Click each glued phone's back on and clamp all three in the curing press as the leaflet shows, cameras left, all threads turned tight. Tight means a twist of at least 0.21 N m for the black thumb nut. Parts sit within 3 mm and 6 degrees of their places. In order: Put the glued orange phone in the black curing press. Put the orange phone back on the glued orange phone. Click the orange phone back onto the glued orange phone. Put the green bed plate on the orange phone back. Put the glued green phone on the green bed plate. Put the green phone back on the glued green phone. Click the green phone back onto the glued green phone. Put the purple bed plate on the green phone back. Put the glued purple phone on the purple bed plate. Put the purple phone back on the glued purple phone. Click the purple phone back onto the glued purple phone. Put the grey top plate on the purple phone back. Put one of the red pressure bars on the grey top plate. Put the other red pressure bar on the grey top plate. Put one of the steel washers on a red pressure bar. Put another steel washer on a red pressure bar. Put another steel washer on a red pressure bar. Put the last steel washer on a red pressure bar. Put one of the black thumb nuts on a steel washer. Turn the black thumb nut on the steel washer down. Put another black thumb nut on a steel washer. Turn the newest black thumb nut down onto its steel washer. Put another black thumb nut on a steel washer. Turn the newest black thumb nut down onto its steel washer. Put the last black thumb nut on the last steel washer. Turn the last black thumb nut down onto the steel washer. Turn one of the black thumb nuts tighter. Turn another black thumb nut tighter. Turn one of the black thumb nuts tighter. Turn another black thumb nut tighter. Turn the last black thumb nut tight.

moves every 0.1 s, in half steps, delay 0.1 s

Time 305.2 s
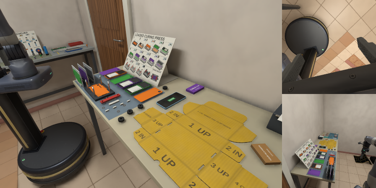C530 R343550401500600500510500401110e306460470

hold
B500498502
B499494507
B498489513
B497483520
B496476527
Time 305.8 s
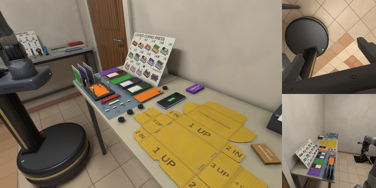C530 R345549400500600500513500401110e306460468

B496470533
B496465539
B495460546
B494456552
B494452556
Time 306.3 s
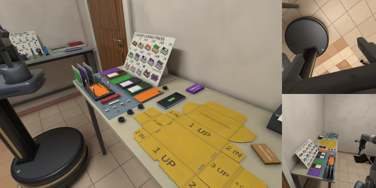C530 R358549392500600500527500404110e309460454

B494446562
R501500498 B494442566
B493440569
B493436573
B493433577
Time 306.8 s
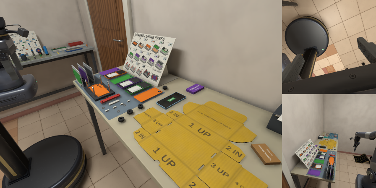C530 R380549383500600500550500413110e317460432

B493431580
B493429582
B493429581
B493427583
B493427583
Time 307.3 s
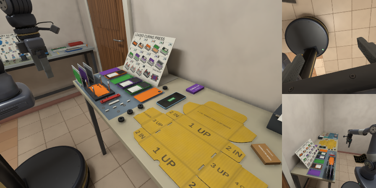C530 R411549380500600500574500433110e335460408

B493426585
B493427583
B493429581
B493430580
B494432578
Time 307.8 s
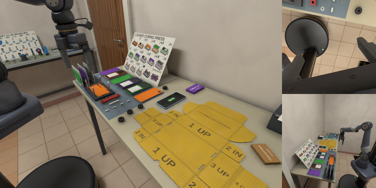C530 R442549387500600500591500459110e361460390

B494435574
B494439571
B493442568
B493446562
B494449558
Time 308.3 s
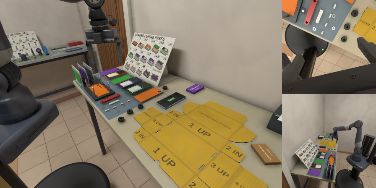C530 R466549400500600500599500485110e388460382

B495454553
B495458549
B495464542
B495469535
B496475529
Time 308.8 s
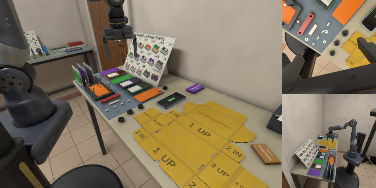C530 R480550413500600500600500504110e407460381

B497480523
B498486516
B499491510
hold
hold
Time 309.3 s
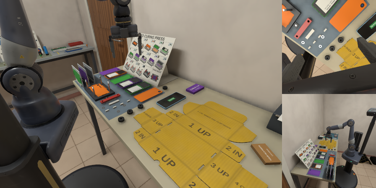C530 R484550418500600500599500510110e415460381

hold
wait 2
R500502500
R500510500e500512500
R500526500e500528500
R498540499e500540500
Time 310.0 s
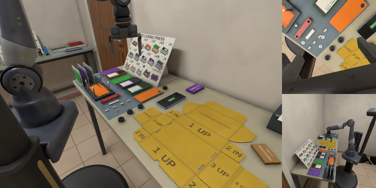C530 R484551418500600500599500510110e416461381

R498550499e502542501
R500548500e502542501
R500542500e502540501
R499540502e500540500
R499538502e500540500
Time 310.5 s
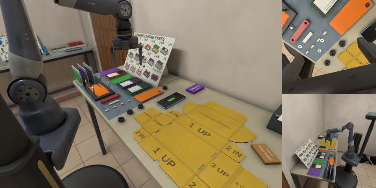C530 R484563418500600500599500510110e416472381

R500538500e500540500
R500534500e498538499
R498524499e495536496
hold
R500500500
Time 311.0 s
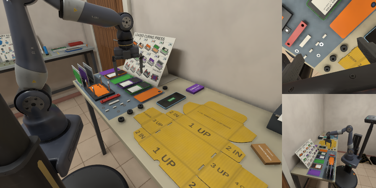C530 R484572418500600500599500510110e416482381

hold
hold
hold
R463502519500510500500
R427504537500522500500
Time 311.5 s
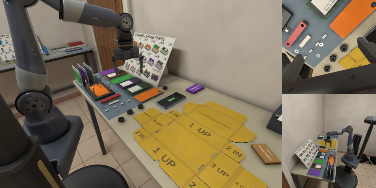C530 R484572418500600500599500510110e415483381

R411504543500526500500
R414504543500526500476
R413504544500526500500
R414506543502526501500
R414506543502526501500
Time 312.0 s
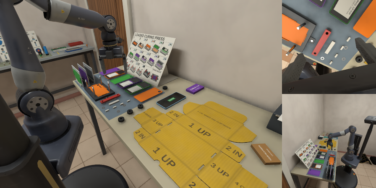C530 R465574428501600499599499490103e405481379

R414504543500526503500
R413504544500526503500
R413506544502526501500
R416506544500526500500
R416504544500526500500
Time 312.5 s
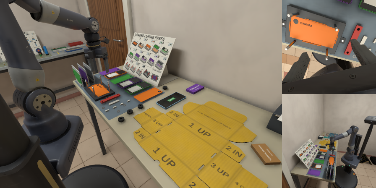C530 R439575442501600500593499464086e400480377

R413504544502526501500
R421504541502524501500
R452502525500516503500
R484500510
hold
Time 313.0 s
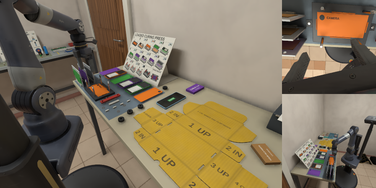C530 R419576452501600500583499445086e398480380

hold
R520494532500506500500
R537492565500512500500
R545502583500514500500
R545514583500514500500
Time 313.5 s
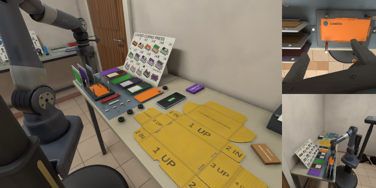C530 R423575459500600500581500441086e400481387

R544522584501516498500
R544524581501516498497
R544524581502514501500
R544524584502514501500
R544524581501516498500
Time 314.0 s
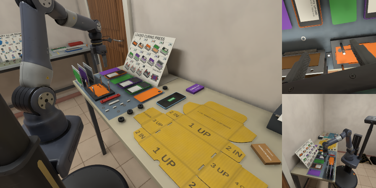C530 R435581482500600499571500430083e409490409

R544528579501516498500
R539538572501514498500
R535548564501512498500
R524560543
R515566526502504501500
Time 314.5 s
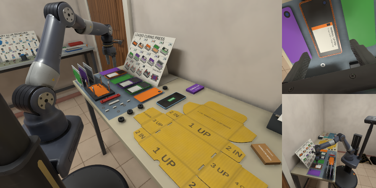C530 R446590503500600499561499421083e417505429

R504544511
hold
R500498497501500498500
R500498497
R500502497
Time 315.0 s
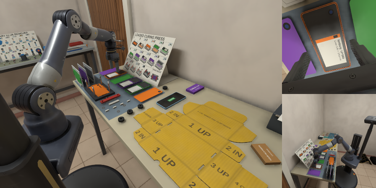C530 R448599506500600500560500420083e420510434

R500518497
R500536497
R498538499
R498526499
R500512497
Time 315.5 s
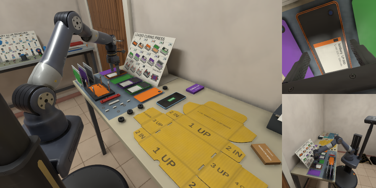C530 R448606506500600500560500420083e420512435

R500502497
hold
R498498499500500500493
hold
hold
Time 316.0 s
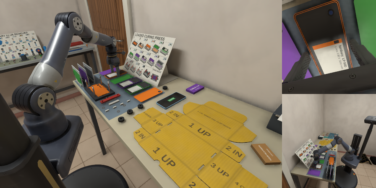C530 R448607506500600500560500420078e420513436

R501498498500500500493
hold
hold
hold
R500498497500500500493
R500498497500500500504
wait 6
R500498497
hold
hold
R496456489500494500500
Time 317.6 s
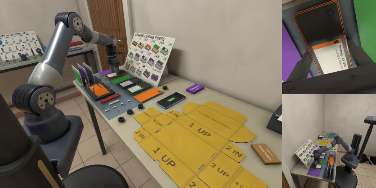C530 R448607506500600500560500420074e420513435

R492416478500486500500
R488404458501470498500
R485420440500456500500
R479436425500444500500
R476454414500436500500
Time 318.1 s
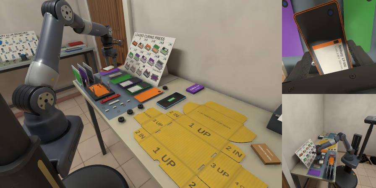C530 R446590498500600500575500434074e416501425

R474462407500430500500
R475466406500428500500
R473468404499428502500
R474470407497430500500
R474472407498430499500
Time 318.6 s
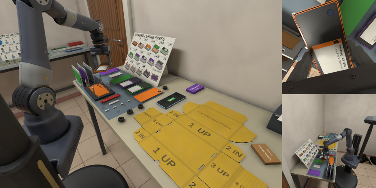C530 R437579471500600501600500500074e409487403

R474480410500432500500
R479502417500436500500
R483528430500446500500
R486550452497462500500
R494560474497480500500
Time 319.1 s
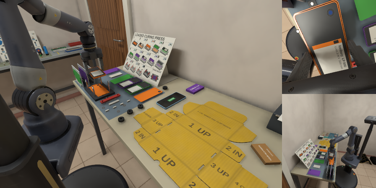C530 R431581449500600501584500554074e401481383

R498566490500492500500
R500566497
R500566497
R501562498500500500500
R500536500
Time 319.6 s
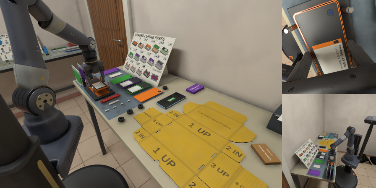C530 R431599447500600500581500559074e404483391

R500510500
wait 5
R500498500
hold
hold
R502510501
R502518501498498499500
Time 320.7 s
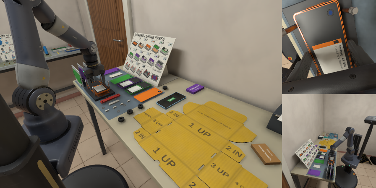C530 R431602447500600500581500559074e406484394

R500518500
R498512499500500500500
R500506500
hold
hold
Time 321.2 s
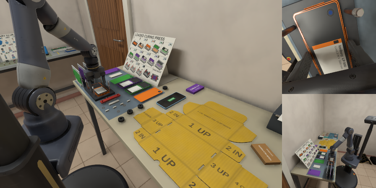C530 R431606448500600500580500560074e407485397

R500500500500500500510
R500500500500500500508
hold
hold
R501492498
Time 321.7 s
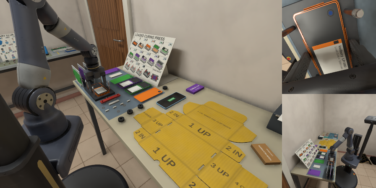C530 R431606448501600499580500560082e407485397

R507458498500504500500
R517422496500510500500
R539414488500524500500
R562430482500538500500
R583458479500550500500
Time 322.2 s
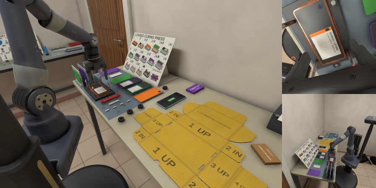C530 R437591446501600500587500549082e405482389

R594482475500556500500
R598494473500558500500
R600498474500558500500
R597500475500558500500
R600500474498560499500
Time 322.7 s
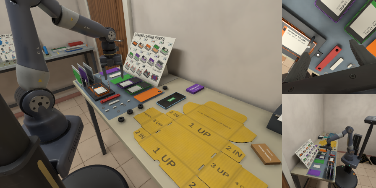C530 R462587439500600500600500497082e412483388

R599500476500560497500
R600502474500560497500
R598502473500558500500
R597504475500558500500
R592516475500556500500
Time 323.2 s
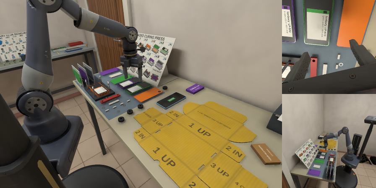C530 R489587432500600500583500444082e426488391

R582532477500550497500
R560554485500536497500
R535566493500520500500
R514546496500510500500
hold
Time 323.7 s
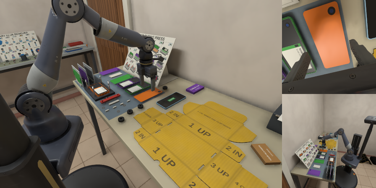C530 R506599428499600500559500420082e442497394

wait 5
R497500500
hold
hold
hold
R498522499
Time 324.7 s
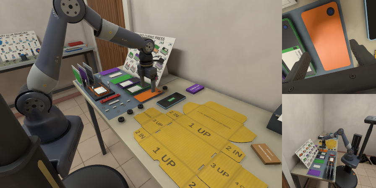C530 R506600428500600500559500419082e442497395

R498542499500498500500
R498542499
R498530499
R498516499
hold
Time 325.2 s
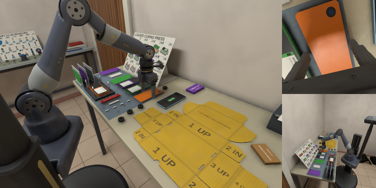C530 R506607427500600500560500420082e446500396

hold
R500500500500500500497
hold
R498498499500500500497
R498498499500500500497
hold
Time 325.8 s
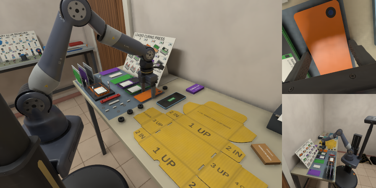C530 R506609427500600500560500420078e446500396

R500500500500500500497
hold
R497498500500500500497
hold
R498500499501500498497
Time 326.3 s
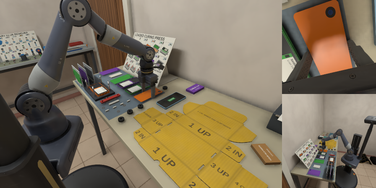C530 R506609427500600500560500420073e446500396

R500500500
hold
hold
hold
R492454501500496500500
R481414504500490500500
